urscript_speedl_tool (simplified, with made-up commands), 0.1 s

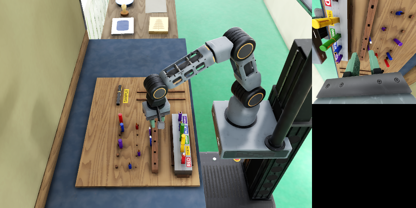R -8 906 753, 1 100 0, -94 1 -35, 27. Base. Camera 1088, -1 73 68, 100 1 0

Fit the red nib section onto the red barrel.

speedl(in_tool([-0.223, 0.070, 0.088, -0.01, 0.01, -0.77]), a=5)
rq_move(182)
set_base([0.000, 0.000, 0.00])
